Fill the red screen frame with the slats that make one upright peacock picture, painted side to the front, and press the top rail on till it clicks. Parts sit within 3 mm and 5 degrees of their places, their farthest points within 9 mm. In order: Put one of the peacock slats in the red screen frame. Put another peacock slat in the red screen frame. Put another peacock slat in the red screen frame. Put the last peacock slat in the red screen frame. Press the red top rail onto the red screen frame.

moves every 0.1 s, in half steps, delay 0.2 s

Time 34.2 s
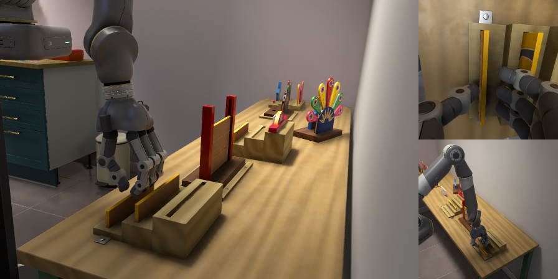C516 R462572432516598494592482465025t500475676i530523678m500523678r470523678e445410464

R497528498
R498536499t500506500i500495500m500494500r500495500
R500534500t500506500i500495500m500494500r500495500
R500522500t500506500i500495500m500494500r500495500
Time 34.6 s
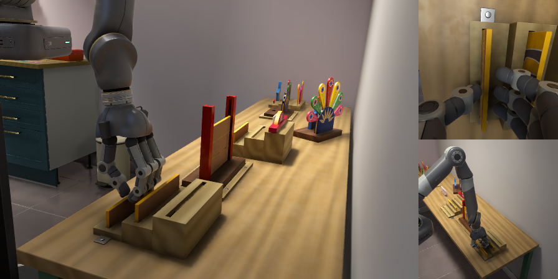C516 R462576431516598494592483465016t500479676i530519678m500518678r470519678e447413464

Rt500506500i500495500m500494500r500495500
R500500500t500506500i500495500m500494500r500495500
Rt500500499i500495500m500499499r500495500
Rt500504499i500499500m500497499r500499500
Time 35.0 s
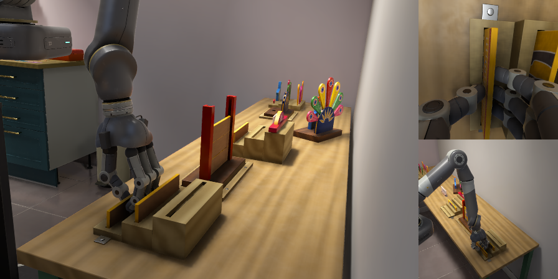C516 R462580431516598494592483465005t500484677i530514678m500513679r470514678e452418466

Rt500513495i500496498m500493497r500496498
Rt500521490i500492496m500489496r500492496
Rt500525487i500489494m500486494r500489494
Ri500489495r500489495
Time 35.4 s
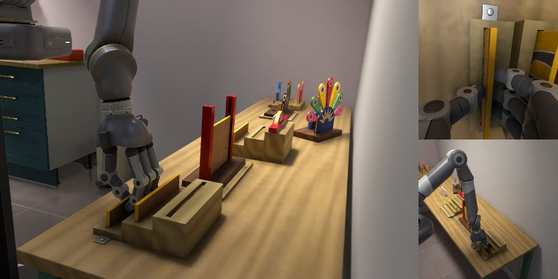C516 R462580431516598494592482465004t500485677i530513678m500512679r470512678e452418466

R500484500t500523488i500488495m500486494r500488495
R500464500e469462488
R500448500e450444481
R500436500e436436479
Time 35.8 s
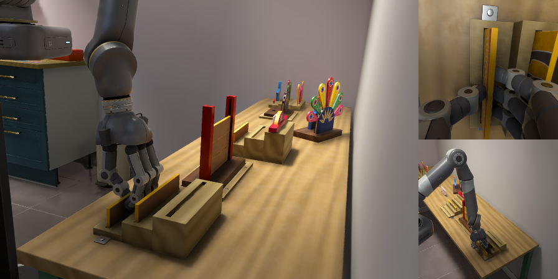C516 R462578431516598493592482465002t500487676i530512678m500512678r470512678e451417466

R500430500e432434486
R500430500e450444516
R500434500e471456551
R499434502
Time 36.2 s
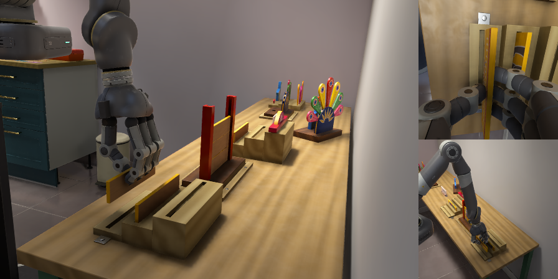C516 R462563431517598493592482465002t500486676i530512678m500512678r470512678e438403463

R500418503
R500402500
R505398511
R515400520502500501500
